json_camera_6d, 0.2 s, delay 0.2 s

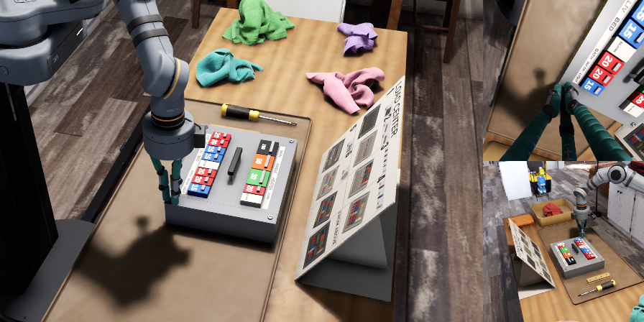R -146 74 1321, -3 76 65, 51 -54 66, 10. Base. Camera 1837, 3 -76 -65
{"arm": {"position": [-0.146, 0.074, 1.321], "rotation": [-0.858, -0.354, 0.373, 0.513, -0.544, 0.664], "gripper": 0.010}, "base": [0.000, 0.000, 0.000]}

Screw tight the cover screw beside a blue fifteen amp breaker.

{"arm": {"position": [-0.148, 0.073, 1.321], "rotation": [-0.062, -0.650, 0.757, 0.998, -0.018, 0.066], "gripper": 0.007}, "base": [0.000, 0.000, 0.000]}
